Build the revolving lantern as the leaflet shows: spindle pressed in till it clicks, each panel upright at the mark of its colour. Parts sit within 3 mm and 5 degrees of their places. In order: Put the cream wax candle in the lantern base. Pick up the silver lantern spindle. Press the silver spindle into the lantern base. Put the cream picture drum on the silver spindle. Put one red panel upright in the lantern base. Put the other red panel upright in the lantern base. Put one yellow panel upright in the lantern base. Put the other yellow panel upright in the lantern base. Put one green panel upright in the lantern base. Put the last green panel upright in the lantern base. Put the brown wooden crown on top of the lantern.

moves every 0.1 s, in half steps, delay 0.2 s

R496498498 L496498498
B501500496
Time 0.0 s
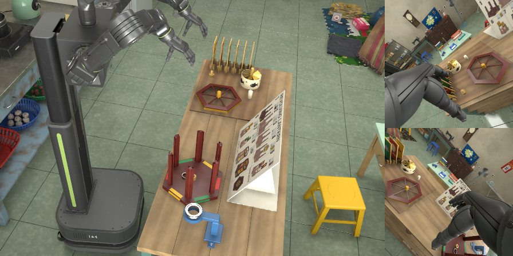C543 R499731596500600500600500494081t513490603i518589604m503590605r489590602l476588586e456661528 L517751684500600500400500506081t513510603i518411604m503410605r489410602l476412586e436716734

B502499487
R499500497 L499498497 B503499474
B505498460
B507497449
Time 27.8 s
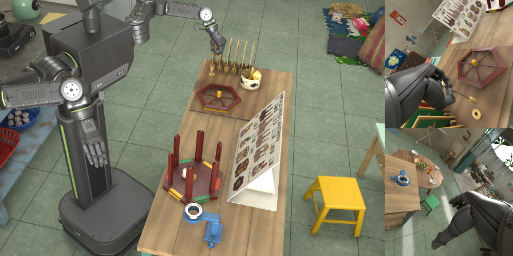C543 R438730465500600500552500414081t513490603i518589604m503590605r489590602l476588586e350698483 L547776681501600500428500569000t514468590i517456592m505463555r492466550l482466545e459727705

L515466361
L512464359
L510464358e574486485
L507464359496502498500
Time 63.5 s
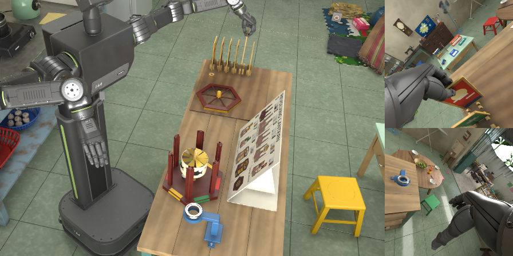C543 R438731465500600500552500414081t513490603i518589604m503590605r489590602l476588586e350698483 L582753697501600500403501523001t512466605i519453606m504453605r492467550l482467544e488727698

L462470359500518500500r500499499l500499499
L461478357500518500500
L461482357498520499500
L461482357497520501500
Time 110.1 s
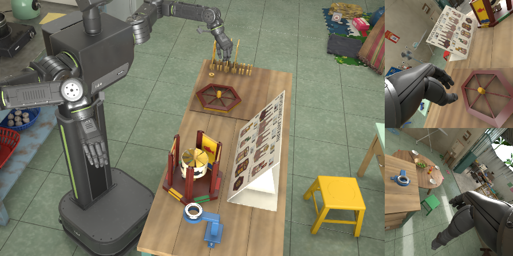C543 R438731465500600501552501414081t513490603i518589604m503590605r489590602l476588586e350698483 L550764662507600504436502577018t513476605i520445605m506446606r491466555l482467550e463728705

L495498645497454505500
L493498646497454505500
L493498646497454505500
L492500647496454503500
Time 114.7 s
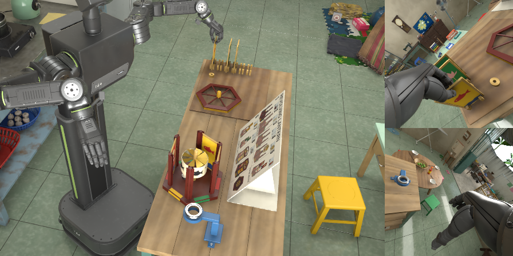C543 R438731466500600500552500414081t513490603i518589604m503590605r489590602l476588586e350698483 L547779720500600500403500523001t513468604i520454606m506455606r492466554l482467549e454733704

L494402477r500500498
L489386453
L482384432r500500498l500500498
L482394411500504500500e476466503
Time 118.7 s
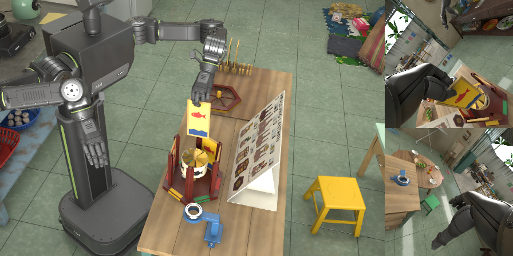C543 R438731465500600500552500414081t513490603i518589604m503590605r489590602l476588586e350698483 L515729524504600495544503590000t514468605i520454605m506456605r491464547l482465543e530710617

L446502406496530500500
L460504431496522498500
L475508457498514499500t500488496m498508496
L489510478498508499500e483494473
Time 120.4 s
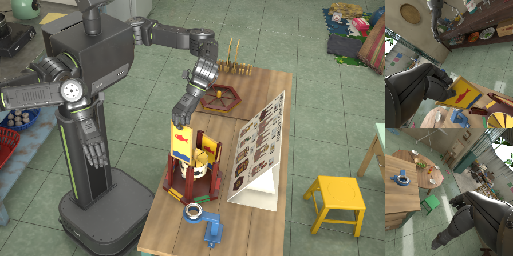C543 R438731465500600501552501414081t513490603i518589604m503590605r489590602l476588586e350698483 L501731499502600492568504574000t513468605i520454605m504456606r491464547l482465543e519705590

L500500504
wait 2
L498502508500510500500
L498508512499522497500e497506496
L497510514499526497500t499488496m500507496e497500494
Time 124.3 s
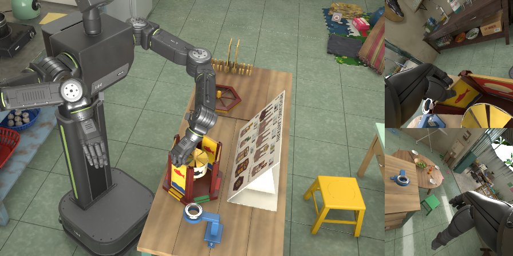C543 R438731465500600501552501414081t513490603i518589604m503590605r489590602l476588586e350698483 L501776498501600500577499564001t513468605i520454605m505456605r491464547l482465543e517725585

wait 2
Lt499494498i499503499m500503499
L500498504t499500500i500499500m500500501
L500496504t500501500m500499500
L500490504t500501500i500498500m500498499
L500472504t500502500i500498500m500498499
L502450510500498500500t500503500i500497500m500497500
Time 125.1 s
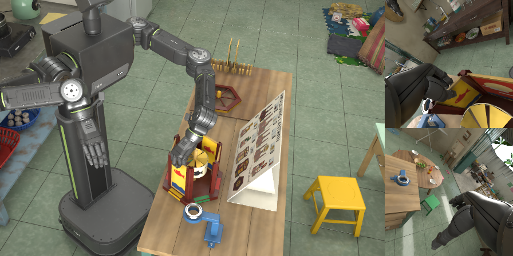C543 R438731465500600501552501414081t513490603i518589604m503590605r489590602l476588586e350698483 L501777498501600500577499564003t513470605i520453606m505455606r491464547l482465543e517725585

L512438541500488500500t500507499i500493500m500492500r500501503l500501502
L526436575500478500500t500505499i500495500l501502503
L537454608499470502500r500502506l500502505e564464622
L543472627499464502500i500499500r500500503e559470640
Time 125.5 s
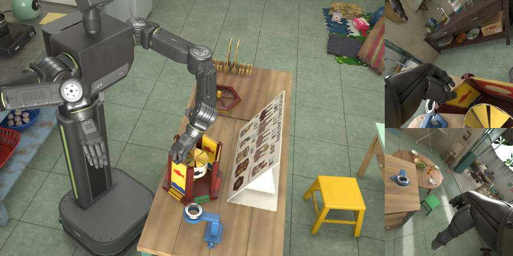C543 R438731465500600501552501414081t513490603i518589604m503590605r489590602l476588586e350698483 L501771500501600500575499566011t513473605i520449605m505451605r491464548l482465544e519722587

L546490635501462503500r500500503l500500503e547474645
L545496637501460503500m501499500e534480652
L545500637502460501500r500500502l501500501e522484654
L546500638502460501500l501500501e509488650
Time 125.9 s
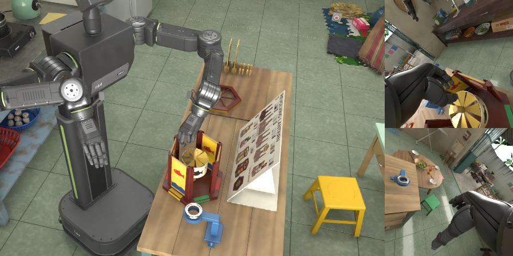C543 R438731465500600501552501414081t513490603i518589604m503590605r489590602l476588586e350698483 L509765521501600499560500580018t513476604i520446605m505446605r491465553l482467549e530715615

L546498638502460501500e497494650
L547500641501460503500r500501501e483494650
L546498638501462503500e473502649
L546500638501460503500e460506647
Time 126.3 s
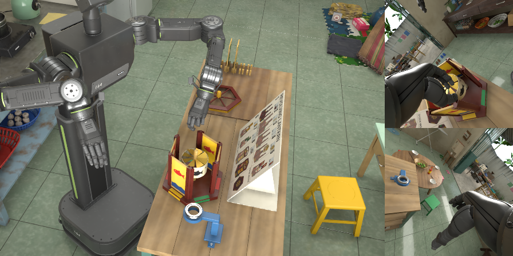C543 R438731465500600501552501414081t513490603i518589604m503590605r489590602l476588586e350698483 L517765543501600499540500592018t513476604i520446605m506445605r491465555l482467550e530714641

L546500638502460501500e450510636
L547500636502460501500
L547500636502460501500
L546500638502460501500
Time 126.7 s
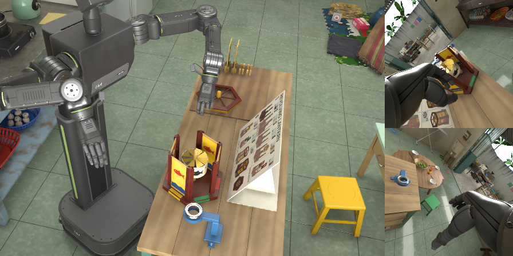C543 R438731465500600501552501414081t513490603i518589604m503590605r489590602l476588586e350698483 L523765562501600499521501598018t513476604i520446605m506445605r491466555l482467550e525714659

L546500638502460501500
L546500638502460501500
L547500636502460501500
L547500636502460501500e405518576
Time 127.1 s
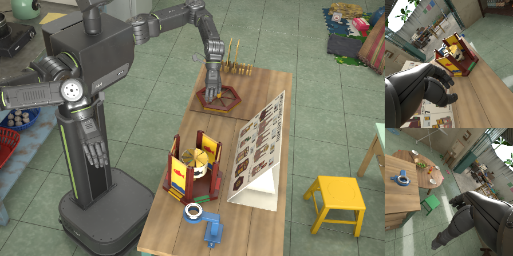C543 R438731465500600501552501414081t513490603i518589604m503590605r489590602l476588586e350698483 L531765585500600499498501600018t513476604i520446605m506445605r491466555l482467550e512717680

L546500638502460501500e409518565
L546500638502460501500e408522558
L546500638503460499500
L546500638503460499500
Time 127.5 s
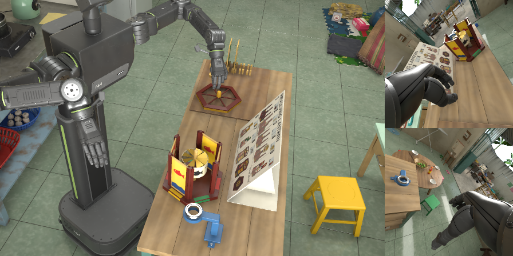C543 R438731465500600501552501414081t513490603i518589604m503590605r489590602l476588586e350698483 L540765609500600499473501596018t513476604i520446605m506445605r491466555l482467550e493721696

L546500638502460501500
L546500638502460501500
L546500638502460501500e444510520
L548500639503460499500e457512513
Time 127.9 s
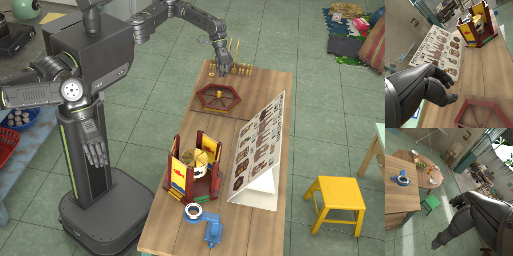C543 R438731465500600501552501414081t513490603i518589604m503590605r489590602l476588586e350698483 L547765631500600499453501588018t513476604i520446605m506445605r491466555l482467550e480722701

L548500639503458499500
L546500638501458498500
L546500638500460500500
L546498638502460501500
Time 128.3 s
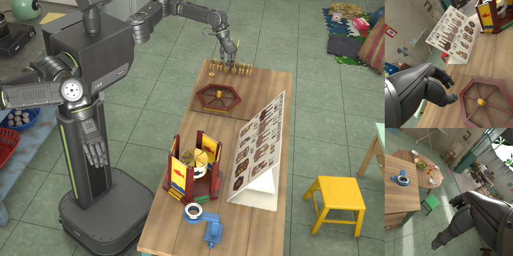C543 R438731465500600500552500414081t513490603i518589604m503590605r489590602l476588586e350698483 L555765654500600499434500575018t513476604i520446605m506445605r491466555l482467550e474724703

L546498638503460499500e500502500
L547498636503458499500e505502498
L547500636503458499500e514502496
L547500636501460498500
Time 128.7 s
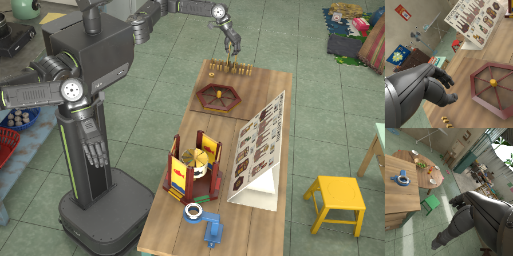C543 R438731465500600501552500414081t513490603i518589604m503590605r489590602l476588586e350698483 L562765673499600499420500561018t513476604i520446605m506445605r491466555l482467550e473724703

L546500638501460498500
L544500634503460499500
L538502616503464499500
L532504594503472499500
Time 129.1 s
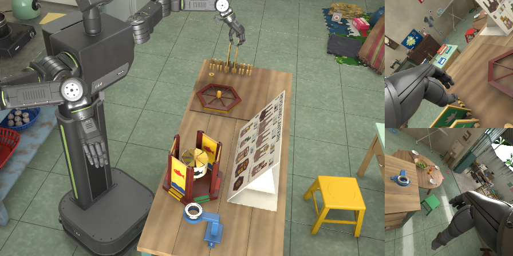C543 R438731465500600500552500414081t513490603i518589604m503590605r489590602l476588586e350698483 L571765698500600498408500539018t513476604i520446605m506445605r491466555l482467550e478724702

L521510563503480499500
L512514538
L504512518503494499500
L501508507
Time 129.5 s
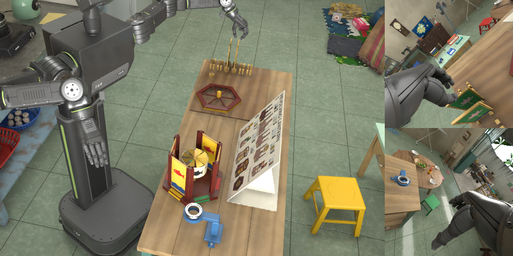C543 R438731466500600500552500414081t513490603i518589604m503590605r489590602l476588586e350698483 L576766712500600499403500524018t513476604i520446605m506445605r491466555l482467550e483723700

hold
hold
hold
hold
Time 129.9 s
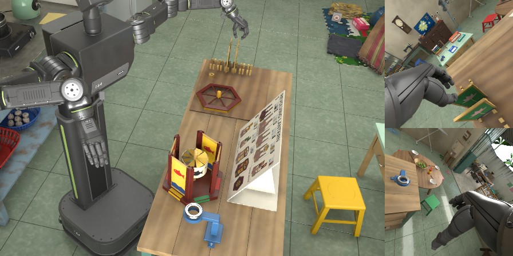C543 R438731465500600500552500414081t513490603i518589604m503590605r489590602l476588586e350698483 L576768714500600500403500522018t513476604i520446605m506445605r491466555l482467550e484723700

hold
L496498498
L496498495
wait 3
L496522498
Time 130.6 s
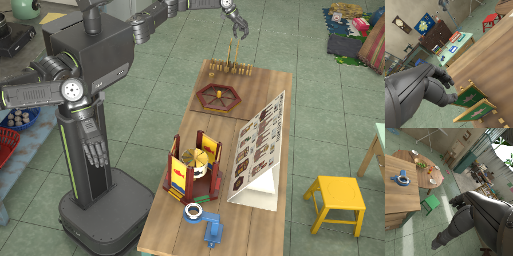C543 R438731465500600500552500414081t513490603i518589604m503590605r489590602l476588586e350698483 L576768714500600500403500522018t513476604i520446605m506445605r491466555l482467550e483723700

L496544498
L498558499
L498556499
L497542501
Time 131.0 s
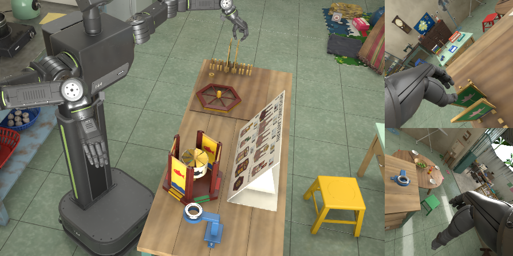C543 R438731465500600500552500414081t513490603i518589604m503590605r489590602l476588586e350698483 L576772713500600500403500522018t513476604i520446605m506445605r491466555l482467550e483724700

L497526501
L497512501
hold
L498500499
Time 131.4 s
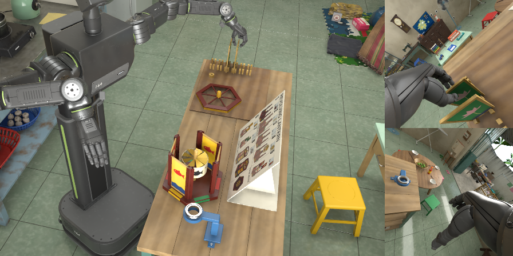C543 R438731466500600500552500414081t513490603i518589604m503590605r489590602l476588586e350698483 L576779713500600500403500522018t513476604i520446605m506445605r491466555l482467550e484726700

hold
hold
Lt500496500i500505500m500505500
hold
Li500506500m500505500
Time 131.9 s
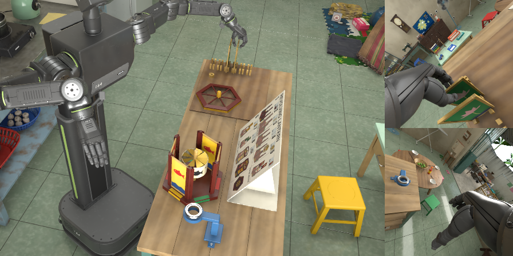C543 R438731465500600500552500414081t513490603i518589604m503590605r489590602l476588586e350698483 L576779713500600500403500522017t513475604i520446606m506446605r491466555l482467550e484726699

Lt500497500i500506500m500505500
Lt500497500i500506500m500505500
Lt500497501i500506500m500505500
Lt500496501m500505500
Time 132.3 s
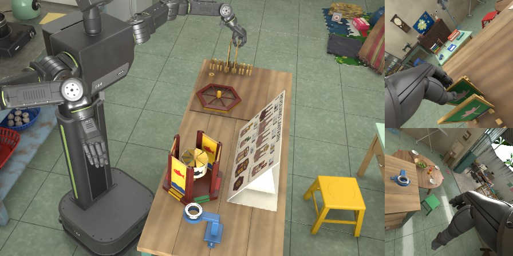C543 R438731465500600500552500414081t513490603i518589604m503590605r489590602l476588586e350698483 L576779713500600500403500522005t513471604i520454606m506453605r491466555l482467550e484726699

Lt500498499i499503499m499501499
Lt500493497i498504498m499502498r500500499l500500499
Lt501488495i498505497m499504497r500500497l500500498
L497486501
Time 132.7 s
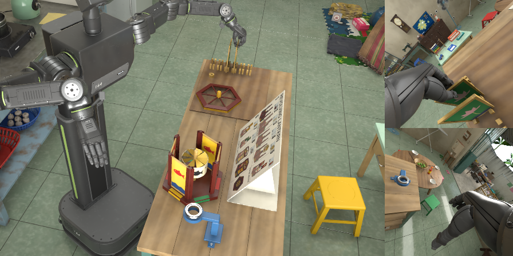C543 R438731465500600500552500414081t513490603i518589604m503590605r489590602l476588586e350698483 L576779713500600500403500522002t513471605i520456606m505455605r491466555l482467550e484726699

L497464501t501488496i499507498m500505498r500500498l501500498
L495434493t501489496r500500498l501499498
L490404476r500500498
L485386456r500500498l500500498e471480512
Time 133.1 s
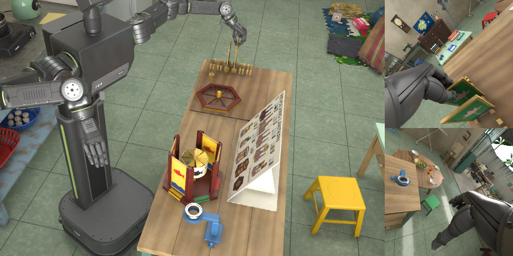C543 R438731466500600500552500414081t513490603i518589604m503590605r489590602l476588586e350698483 L576775713500600500403500522001t513469604i521456606m505456605r491466552l482467547e483724700

L481382433
L475392414500502500500r500500498l500500498
L470408398500504500500
L467428383500508500500
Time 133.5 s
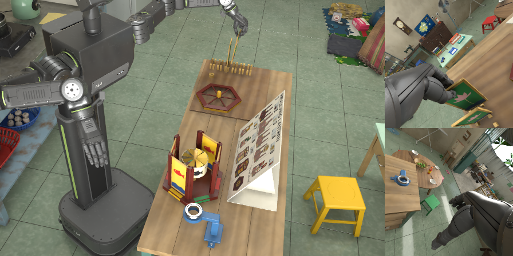C543 R438731466500600500552500414081t513490603i518589604m503590605r489590602l476588586e350698483 L574757704500600500403500523000t512470604i521457606m505456605r492466550l482467545e479721702

L466446373500514500500t502488496r500499498l500499499
L462462367500518500500
L462474364500520500500e497498501
L461480361498520499500e505500498
